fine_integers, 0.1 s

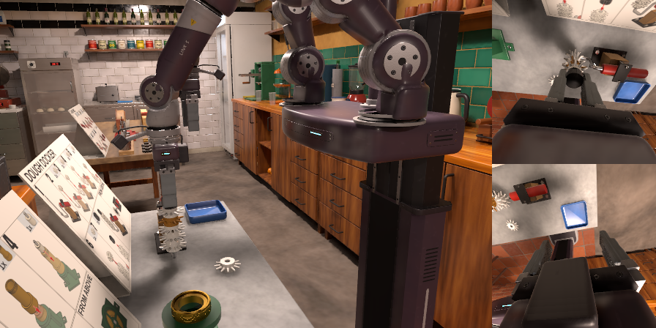R 379 -232 277, 0 1 -100, 0 -100 -1, 94. L 471 23 160, 0 0 -100, -5 -100 0, 31. Base. Camera 518 760 420, -28 -93 -26, -96 29 -3
37901,-23217,27713,-31337,8,-5,9400,47116,2328,16004,31383,-806,3,3091,0,0,0

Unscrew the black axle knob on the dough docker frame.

37903,-23204,27716,-31343,7,-5,9400,47133,2354,16017,31115,4250,-5,1791,4,-4,2
